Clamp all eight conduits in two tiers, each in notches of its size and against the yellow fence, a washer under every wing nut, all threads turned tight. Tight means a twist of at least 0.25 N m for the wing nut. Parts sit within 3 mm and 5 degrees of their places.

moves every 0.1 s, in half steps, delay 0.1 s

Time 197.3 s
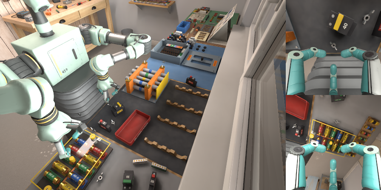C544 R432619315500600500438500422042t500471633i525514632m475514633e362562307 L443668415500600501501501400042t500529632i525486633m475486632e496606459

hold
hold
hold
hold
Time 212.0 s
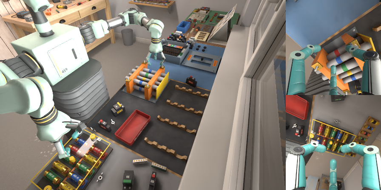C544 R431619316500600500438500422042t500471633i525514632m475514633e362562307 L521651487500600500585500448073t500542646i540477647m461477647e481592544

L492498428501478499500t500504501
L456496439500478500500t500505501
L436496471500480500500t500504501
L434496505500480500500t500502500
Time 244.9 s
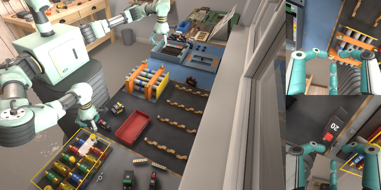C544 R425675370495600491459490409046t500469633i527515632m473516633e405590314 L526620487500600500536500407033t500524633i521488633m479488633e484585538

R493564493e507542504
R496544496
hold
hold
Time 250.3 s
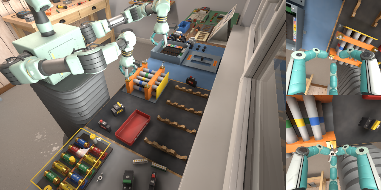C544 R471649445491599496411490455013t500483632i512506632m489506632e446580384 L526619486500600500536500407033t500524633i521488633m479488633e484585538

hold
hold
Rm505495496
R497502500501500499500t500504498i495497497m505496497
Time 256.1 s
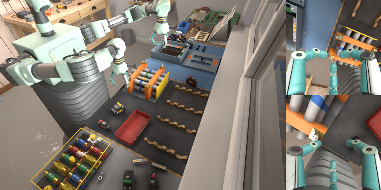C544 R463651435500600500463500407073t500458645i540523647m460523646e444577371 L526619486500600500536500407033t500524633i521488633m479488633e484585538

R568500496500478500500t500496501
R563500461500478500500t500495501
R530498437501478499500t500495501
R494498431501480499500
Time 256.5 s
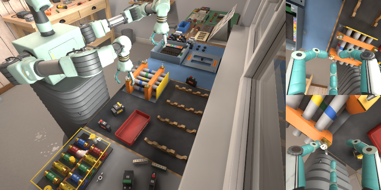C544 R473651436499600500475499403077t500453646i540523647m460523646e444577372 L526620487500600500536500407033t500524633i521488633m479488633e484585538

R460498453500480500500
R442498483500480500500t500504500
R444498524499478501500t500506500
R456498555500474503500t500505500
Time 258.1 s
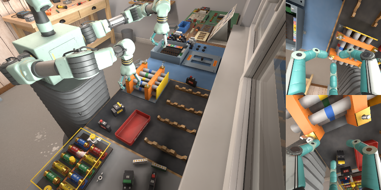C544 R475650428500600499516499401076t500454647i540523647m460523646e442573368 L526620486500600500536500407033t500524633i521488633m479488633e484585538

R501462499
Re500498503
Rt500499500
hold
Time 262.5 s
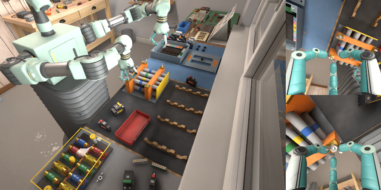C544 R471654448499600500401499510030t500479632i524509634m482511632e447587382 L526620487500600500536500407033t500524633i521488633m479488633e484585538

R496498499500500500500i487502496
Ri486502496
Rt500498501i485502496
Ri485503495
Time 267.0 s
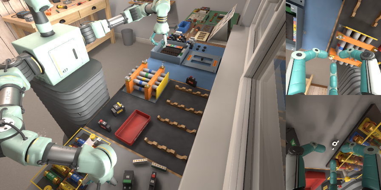C544 R450671306477596513415474546044t500470632i526515633m474515633e397593309 L526620486500600500536500407033t500524633i521488633m479488633e484585538

hold
hold
hold
R497498503
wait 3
R487522504499500499500
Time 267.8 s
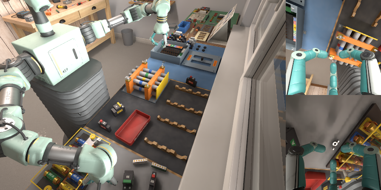C544 R450672306477596512415474546044t500470632i526515633m474515633e397593309 L526620486500600500536500407033t500524633i521488633m479488633e484585538

R476548508499500496500
R472564509
R475564509
R486542506
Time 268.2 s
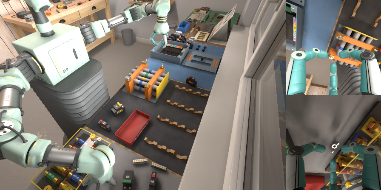C544 R448678307478597512415475546044t500470632i526515633m474515633e394598308 L526620486500600500536500407033t500524633i521488633m479488633e484585538

R492524503
hold
hold
hold
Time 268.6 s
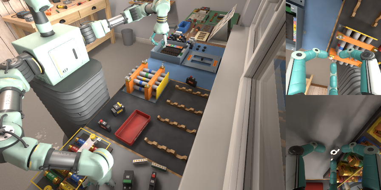C544 R446683307478597512415475546044t500470632i526515633m474515633e393600308 L526620486500600500536500407033t500524633i521488633m479488633e484585538

Rt500505500i496498500m504498500
Rt500506500
R499496501i495497500m505498500
Rt500504500i495497500m504497500
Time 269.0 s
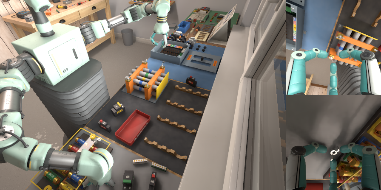C544 R446683307479597512415476546035t500475632i522513633m478513633e393600308 L526620486500600500536500407033t500524633i521488633m479488633e484585538

Ri496497500m504497500
Rt500503500i495497500m504497500
Rt500503500i495497500m505498500
Rt500503500i495497500m505498500
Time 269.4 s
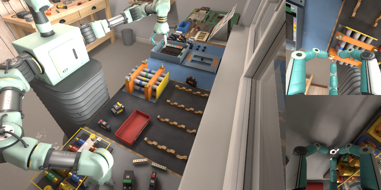C544 R446683307479597512415476546025t500479632i517509633m482510633e393600308 L526620486500600500536500407033t500524633i521488633m479488633e484585538

R497498500t500503500i495497500m505498500
Rt500504500i495497500m505497500
Rt500504500i495497500m504497500
Rt500499500i495497500m505497500
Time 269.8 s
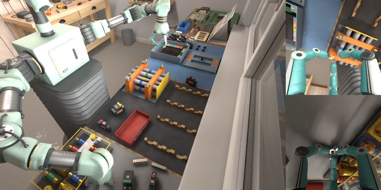C544 R446683307479597512415476546015t500482633i512507634m488508633e393599308 L526620486500600500536500407033t500524633i521488633m479488633e484585538

Rt500499500i499499499m505497499
Rt500501499i498498498m501499499
Rt500505498i497497497m502498497
Rt500506497i494496496m504497496
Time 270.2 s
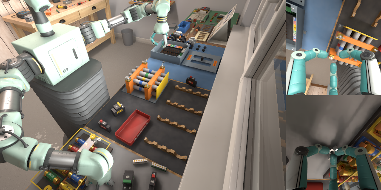C544 R446683307479597512415476546012t500481633i510507633m491506633e393599308 L526620486500600500536500407033t500524633i521488633m479488633e484585538

R499498501499500499500t500506497
R500498500496500493500t500506497i493495495m506496496
R503498497491500486500t500507496i493494494m506495495
R507498496488500478500m507495495
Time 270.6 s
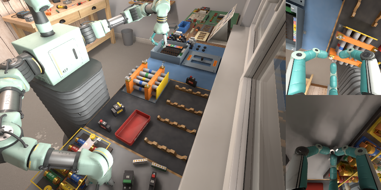C544 R447683307481598510414479547012t500482633i510507633m490506632e392599307 L526620486500600500536500407033t500524633i521488633m479488633e484585538

R507498496485500475500
R507498496485500472500
R507496496487500473500t500506497i494495496m505496496
R504498496491500480500t500502499i498498499m502499499
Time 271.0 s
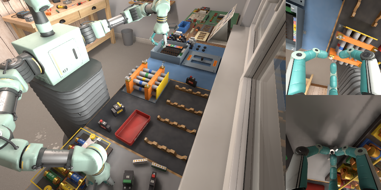C544 R449683306495600503412494548012t500482633i510507633m490506632e385599305 L526619486500600500536500407033t500524633i521488633m479488633e484585538

R503498497494500489500t500499500i501500500m499500500
Rt500497500i502501500m498501500
Rt500496500i504502500m497502500
Rt500496500i504503500m496503500
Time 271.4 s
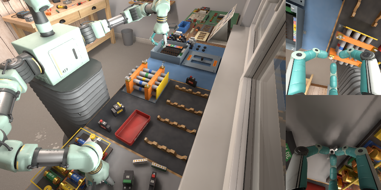C544 R449683306499600500412499548016t500479633i511508633m489506632e383600304 L526620486500600500536500407033t500524633i521488633m479488633e484585538

Rt500501500i506503500m495503500
hold
Ri503501500
R497504500m498501500
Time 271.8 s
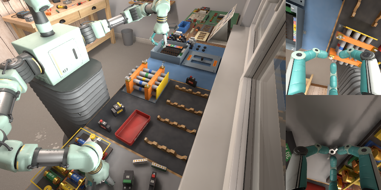C544 R449683306499600500412499548023t500480633i517510633m484509632e383600304 L526620486500600500536500407033t500524633i521488633m479488633e484585538

R497508500
R497510500
hold
hold
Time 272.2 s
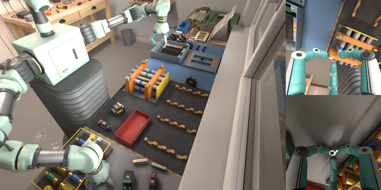C544 R449684306499600500412499548024t500480633i517510633m483510632e383601304 L526620486500600500536500407033t500524633i521488633m479488633e484585538

hold
Rt500505499i496497499m503498500
Rt500506499m504497500
Ri496497500
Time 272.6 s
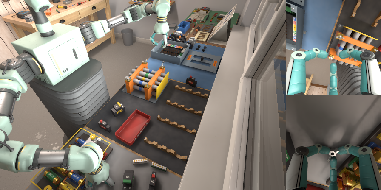C544 R449684306499600500412499548018t500483633i515509632m485509633e383601304 L526620486500600500536500407033t500524633i521488633m479488633e484585538

Rt500499500i496497500m504498500
Rt500501499i498498499m502499499
Rt500503497i496497496m504498496
Rt500507496i494496494m506496495
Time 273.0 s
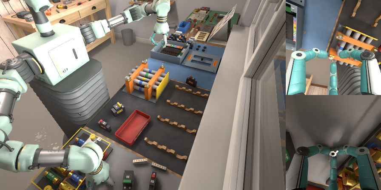C544 R449684306499600500412499548015t500483632i513508633m488507632e383601304 L526620486500600500536500407033t500524633i521488633m479488633e484585538

hold
Ri494495496
hold
R499492501
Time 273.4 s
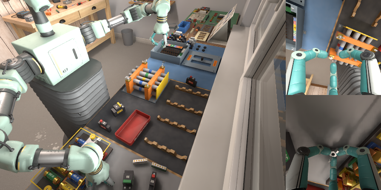C544 R449684306499600500412499548013t500485632i512508631m488507631e383601304 L526620486500600500536500407033t500524633i521488633m479488633e484585538

R499474501t500506497
R499448501
R499412501
R500382506500502500500t500505497i495495496m503497498
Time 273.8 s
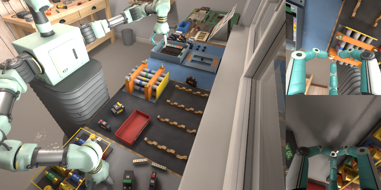C544 R449679306499600500412499548013t500485632i512508632m488507631e382597304 L526620486500600500536500407033t500524633i521488633m479488633e484585538

R512376531500508500500t500504498i496495497m502498499
R525386563500514500500
R541416598500518500500
R550442621500520500500
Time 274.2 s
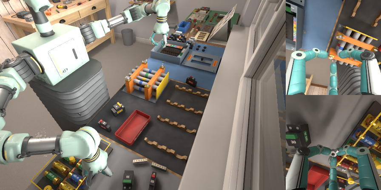C544 R452661313500600500415500553013t500484632i513508632m488507631e384588304 L526619486500600500536500407033t500524633i521488633m479488633e484585538

R556462635500520500500
R558474639500522500500
R558480642500522500500
R558482642500522500500
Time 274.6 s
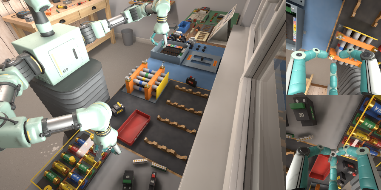C544 R462657334500600500421500562013t500484632i513508632m488507631e396586310 L526620486500600500536500407033t500524633i521488633m479488633e484585538

R558482642500522500500t500505497i496494497
R558480642501522499500m503497498
R558482642503522500500i496494496
R556482640503524500500t500506496i495494496
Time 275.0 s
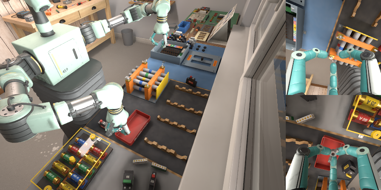C544 R471654355500600500429500571013t500484632i513507632m488507631e411586319 L526620486500600500536500407033t500524633i521488633m479488633e484585538

R556482640500522500500
R558482639500524500500
R558480642500522500500
R558480642501522499500
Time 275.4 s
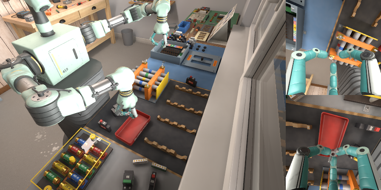C544 R480652377499600500439500579013t500485632i513507632m488507631e426586333 L526620486500600500536500407033t500524633i521488633m479488633e484585538

R558482642501522499500i495494495m503496498
R556482640501522499500i494494495
R558482639501522499500
R556480640500522500500
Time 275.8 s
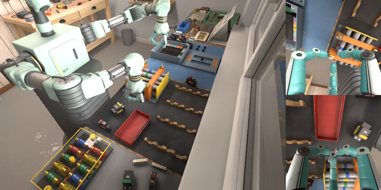C544 R489649399499600500448499586013t500484632i513507632m488506632e438586351 L526620486500600500536500407033t500524633i521488633m479488633e484585538

R556480640500524500500
R556482638499522499500
R549494622500520497500
R540504600500516497500
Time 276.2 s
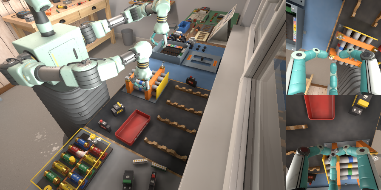C544 R498647420499600500459500591013t500484632i512507632m488506632e446585373 L526620487500600500536500407033t500524633i521488633m479488633e484585538

R525510566
R513508538501506499500
hold
hold
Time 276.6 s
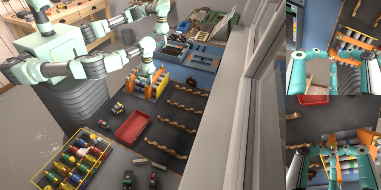C544 R502649429499600500463500593013t500484632i512507632m488506632e447587384 L526620486500600500536500407033t500524633i521488633m479488633e484585538

hold
Ri495493496
hold
hold
hold
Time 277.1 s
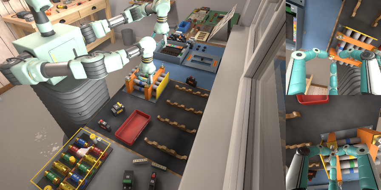C544 R502649429500600500463500593013t500484632i513507632m488506632e447587384 L526620486500600500536500407033t500524633i521488633m479488633e484585538

hold
R494496497
Rm502497499
hold
hold
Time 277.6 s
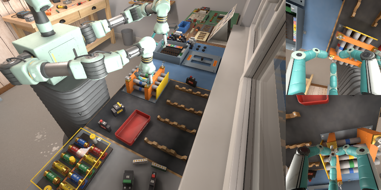C544 R502649429500600500463500593013t500484632i513507632m488506632e447587383 L526620486500600500536500407033t500524633i521488633m479488633e484585538

R497498497
R497502497499500501500i496494497m501497499
R499506496497500503500t500505496i497495497m500498499
R499510496
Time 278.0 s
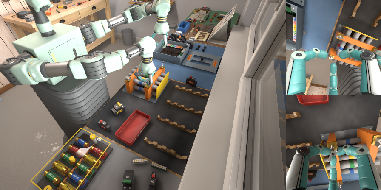C544 R502649428499600500463500593013t500484632i513507632m488507632e447587384 L526620486500600500536500407033t500524633i521488633m479488633e484585538

R499510496496500501500t500505497i497496497
R497512497
R497512497t500504498m500498500
R496512499i498496498
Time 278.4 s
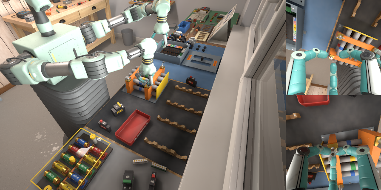C544 R502651428498600498463501593014t500484632i513507632m487507632e448588385 L526620486500600500536500407033t500524633i521488633m479488633e484585538

R496512499
R496512499
R496512499
hold
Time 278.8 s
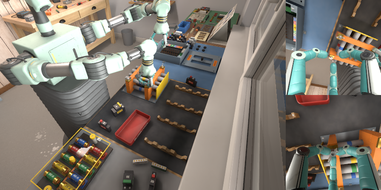C544 R502654428498600498463501593014t500484632i513507632m487507632e448590385 L526620486500600500536500407033t500524633i521488633m479488633e484585538

hold
hold
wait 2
R493494502501500499500t500502499i499498499m500499500
R492492506504500499500t500501500i499500500m501500500
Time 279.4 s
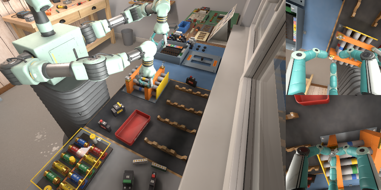C544 R502654428498600498463501593014t500484632i513507632m487507632e448590385 L526620486500600500536500407033t500524633i521488633m479488633e484585538

R489490514t500498500i501501500m499501500
R485490521t500500499i501500500
R483484526501500499500t500499499i502501500m498501500
R479480527t500503498i501500500m499500500
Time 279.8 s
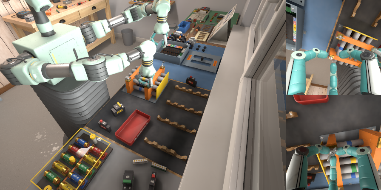C544 R502654429499600500463500593019t500479634i513508632m486507632e448590384 L526620486500600500536500407033t500524633i521488633m479488633e484585538

R476476527t500496497i508505500m492505500
R474478527t500490498i515509502m485509502
R469484523t500485505i521512512m479513512
R465490516t500477511i520511514m480512514
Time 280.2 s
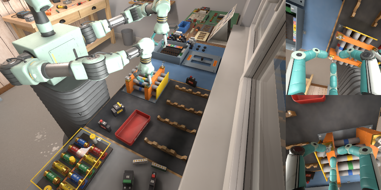C544 R499651433500600500463500593041t500468634i523513634m477513634e448588385 L526620486500600500536500407033t500524633i521488633m479488633e484585538

R463496515t500486511m487508510
R462500522500498500500t500493507
R474500541501494501500t500502502
R488498555500488500500t500503500e504526548
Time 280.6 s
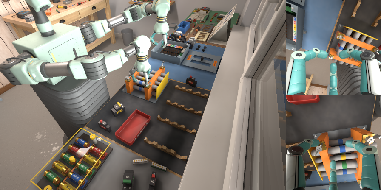C544 R494650436500600500463500593078t500451647i540523646m460523646e447587384 L526620486500600500536500407033t500524633i521488633m479488633e484585538

R497498550e504520551
Rt500506499
R502498516501496499500t500506499
Rt500505499
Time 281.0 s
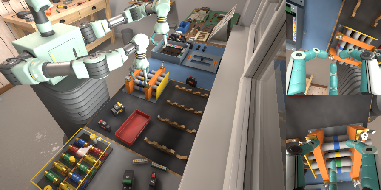C544 R494650442500600499459500591077t500453647i540523647m460523646e448590389 L526620487500600500536500407033t500524633i521488633m479488633e484585538

hold
hold
hold
hold
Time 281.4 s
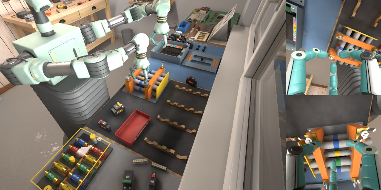C544 R494650443500600500459500591075t500456646i540523647m460523646e448590389 L526620486500600500536500407033t500524633i521488633m479488633e484585538

R493490496 Lt500504500i504498500m496498500
R489482492t500500501 Lt500509503i511494506m489494506
R486464486 Lt500514510i517490513m483490513
R483446483t500498500 Lt500518513i515492512
R483420478t500498500 Li509495507m491495507
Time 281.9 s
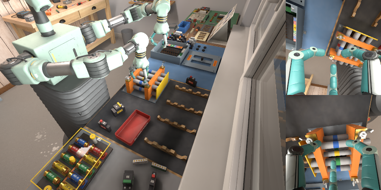C544 R493648442500600500458500591075t500456647i540523647m460523646e448587387 L526620487500600500536500407060t500536639i534480642m466480642e484585538

R480406469 Li503498503m497498503
R468418438
R452442409 L494498494500496500500t500501500
R441464382500502500500 L478506465500480500500e508504489
